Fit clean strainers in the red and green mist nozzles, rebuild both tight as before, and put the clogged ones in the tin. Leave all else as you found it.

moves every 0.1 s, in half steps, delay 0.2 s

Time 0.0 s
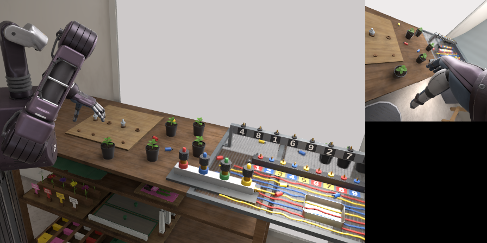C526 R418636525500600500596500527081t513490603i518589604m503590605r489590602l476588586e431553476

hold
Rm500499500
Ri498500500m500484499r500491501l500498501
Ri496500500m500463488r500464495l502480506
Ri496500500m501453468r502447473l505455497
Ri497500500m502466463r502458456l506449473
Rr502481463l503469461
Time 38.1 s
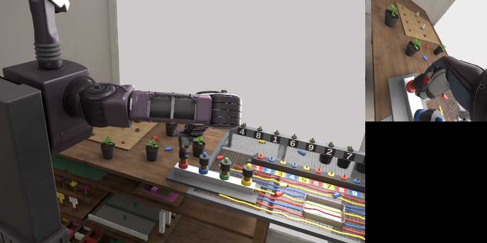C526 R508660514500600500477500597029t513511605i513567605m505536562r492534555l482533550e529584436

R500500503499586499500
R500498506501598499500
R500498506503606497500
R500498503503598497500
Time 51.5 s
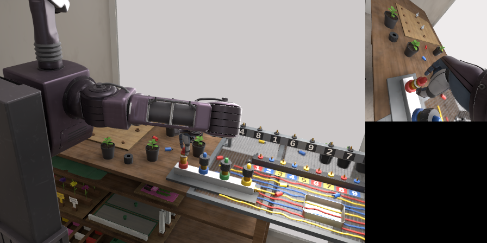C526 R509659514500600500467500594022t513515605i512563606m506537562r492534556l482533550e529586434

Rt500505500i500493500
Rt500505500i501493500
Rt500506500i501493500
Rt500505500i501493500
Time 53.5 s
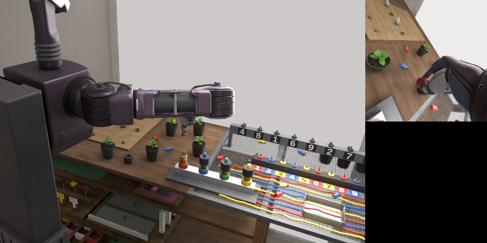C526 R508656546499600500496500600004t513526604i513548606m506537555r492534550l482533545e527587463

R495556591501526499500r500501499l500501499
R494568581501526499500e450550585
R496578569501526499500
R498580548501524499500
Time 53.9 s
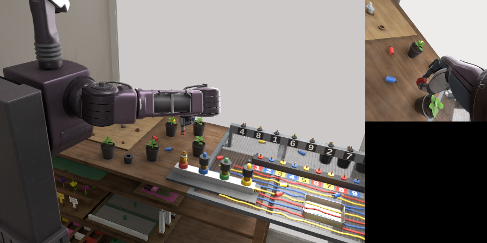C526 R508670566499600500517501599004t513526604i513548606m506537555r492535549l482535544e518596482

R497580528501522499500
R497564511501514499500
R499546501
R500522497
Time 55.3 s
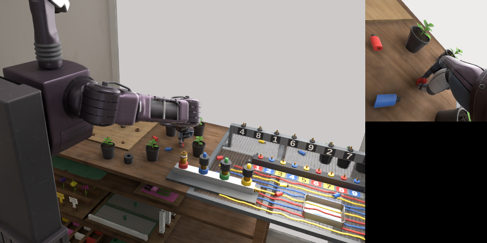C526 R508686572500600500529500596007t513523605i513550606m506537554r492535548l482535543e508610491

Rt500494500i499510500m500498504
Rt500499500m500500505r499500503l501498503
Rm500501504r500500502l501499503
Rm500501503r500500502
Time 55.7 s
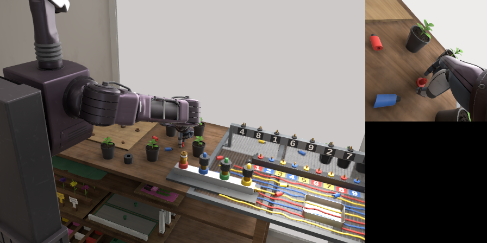C526 R508686572500600500529500596022t513515605i512564606m506535559r492534552l482533547e508610491

R497488500
R497470500r500500501l500500501
R499444496l500500501e523460491
R498422487r500499501l500500501
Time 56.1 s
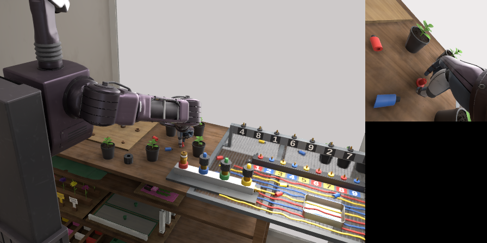C526 R507684572500600500529500596022t513516605i512564606m506536562r492534554l482533549e509608490

R498412467
R500412443
R501422422
R502434409
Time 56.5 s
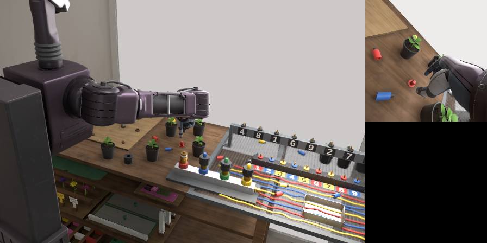C526 R508667566500600501529499596022t513516605i512564606m506536562r492534555l482533550e518598482

R501446402e542462412
R499456398e535468408
R499466395497500500500e529474402
R500472391e522482398
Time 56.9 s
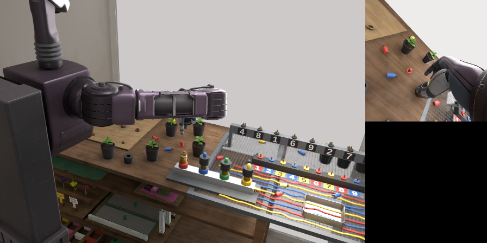C526 R508655546500600501529499596022t513516605i512564606m506536562r492534555l482533550e526590464

R502482390e515488394
R500492388
R499514404
R498546431
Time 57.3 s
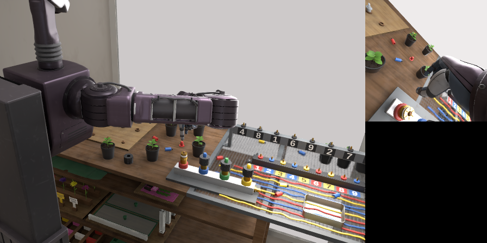C526 R509651521500600501529499596022t513516605i512564606m506536562r492534555l482533550e529588443

R498560462
R498554487
R499536499
R499516501
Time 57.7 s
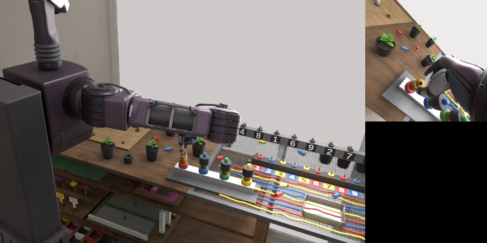C526 R509661514500600500529500596022t513516605i512564606m506536562r492534555l482533550e528592435

hold
hold
hold
hold
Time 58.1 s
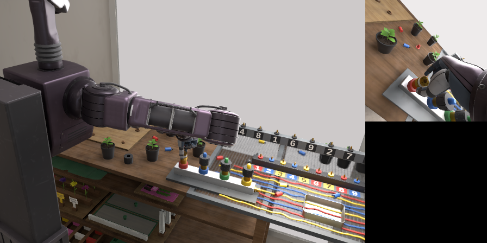C526 R509663514500600500529500596022t513516605i512564606m506536562r492534555l482533550e528593435

Rt500505500i500494500
hold
Rt500505500i500493500
Rt500505500i501493500
Rt500505500i501493500
Rt500502500
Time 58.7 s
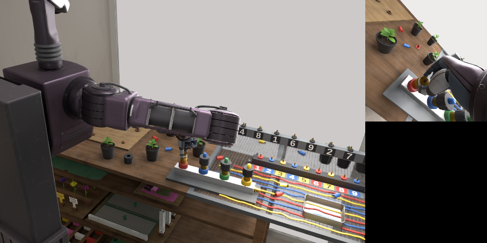C526 R509663514500600500529500596012t513521605i513556606m506536562r492534555l482533550e528593435

Rt500504499i500494498r500500499
Rm500500498r500500498l500500498
R497490500t501508498i501493498r500500497
R497474500m500500497l500500498
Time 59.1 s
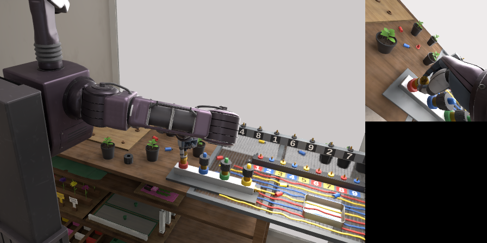C526 R509663514500600500529500596011t513521605i513553606m506536562r492534555l482533549e528593435

R489460503500504500500t500507499l500501498
R472452509500512500500m500500498r500501499
R449472517500520500500e502496549
R428508525500528500500
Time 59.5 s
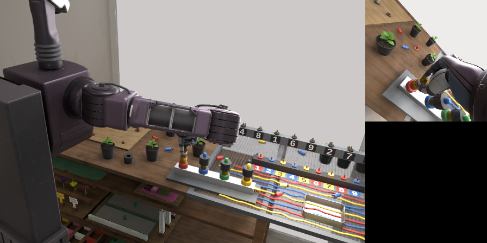C526 R507658514500600500531500595010t513522605i513553606m506536559r492534552l482533547e529591436

R417542528500534500500
R417560528500536500500
R424570523500536500500e467538630
R434578519500534500500e455484657
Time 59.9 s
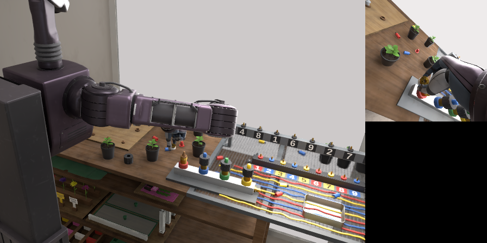C526 R493661519500600500550500587010t513522605i513553606m506536558r492534552l482534547e527599455

R453578516500532497500e441464658
R473576510500532497500e436486622
R484570504500526500500e451514573
R492556500e469526534
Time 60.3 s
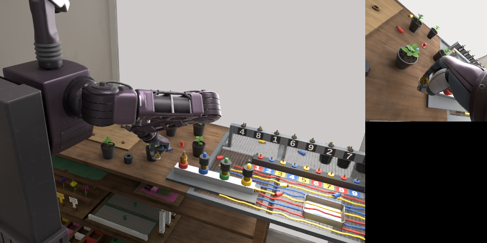C526 R481679524501600500571500571010t513522605i513553606m506536558r492534552l482534547e516597485

R496536499500506500500e487524510
R497514497500502500500e496512501
hold
R497502500
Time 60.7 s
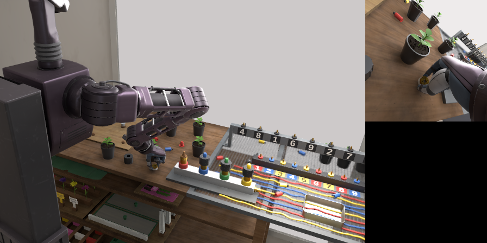C526 R481687524500600500576500566010t513522605i513553606m506536558r492534552l482534547e512601489

hold
R497500500500500500500
hold
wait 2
Rt501507499r500500499
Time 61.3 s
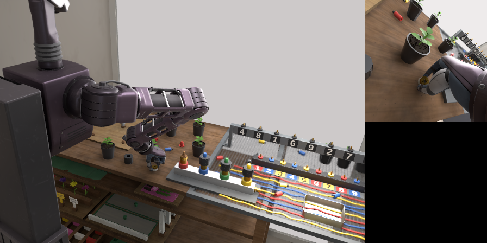C526 R481687524500600500575500566010t513522605i513553606m506536558r492534551l482534546e512601489

Rt500503499i500497499
Rt500499500i500501500r500500501
Rt500497500i500502500r500500501
Rt500496500i500505500
Rt500494500i500509500m500500501r500500501l500500501
Rt500495499m500500502r500500502l500499502
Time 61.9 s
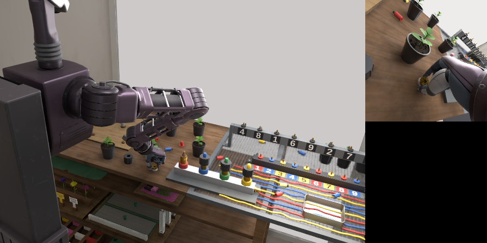C526 R481687524500600500575500566014t512519605i513555606m506536558r492534552l482534546e512601489

Rt500496499i500507499
Rt500501499m499500503r500500502l500499502
R500488500i500501500
R499472499t500503500i500498500
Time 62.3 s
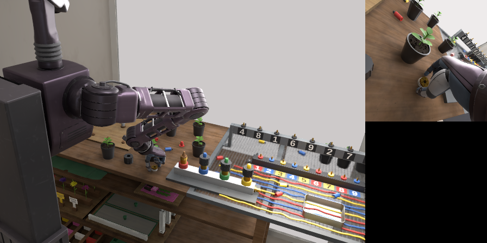C526 R481687524500600500575500566023t512515604i513564605m506536560r492534554l482533549e512601489

R501448499i500497501l501500501e510452501
R507426499e510430501
R521414493i500498500e522414483
R539414486
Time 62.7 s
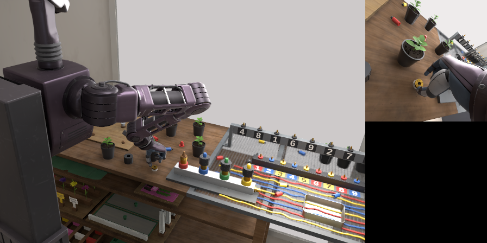C526 R482677523500600500575500566019t513517604i513562606m505536562r492534555l482532550e514592489

R556420480
R568428477e542428415
R579440474e537440402
R583452472e540474379
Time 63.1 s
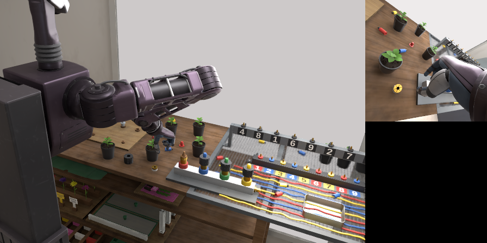C526 R493660519500600500575500566019t512517604i513561605m505536562r492534555l483532550e522576476

R571484477e536522387
R551524483e522554426
R527548490e512560462
R510548498e507556484
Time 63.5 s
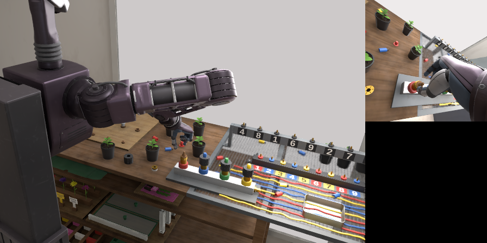C526 R507657514500600500575500566019t512517604i513561605m505536562r492534555l483532550e528578455

R499532501e500536494
Re500518497
R497502500
hold
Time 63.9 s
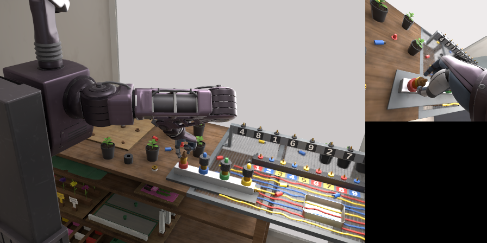C526 R509664514500600500575500566019t512517604i513561605m505536562r492534555l483532550e529586454

hold
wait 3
R496498501
hold
hold
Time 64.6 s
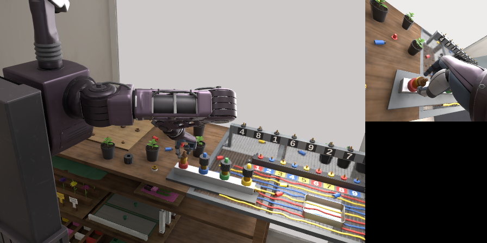C526 R509664514500600500575500566019t512517604i513561605m505536562r492534555l483532550e529586453

hold
Rt500504500i500496500
hold
Rt500504500i500495500
Rt500503500i500495500
Rt500503500i500495500
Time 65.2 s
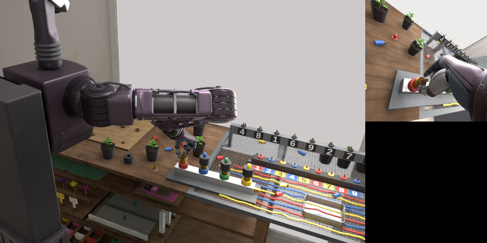C526 R509664514500600500575500566013t513521604i513557605m505536562r492534555l483532550e529586454

Rt500503500i500495500
Rt500503500
Rt500504500i500500499
Rt500501500i500496499
Rt501505499i501491498m500500499r500500499l500501499
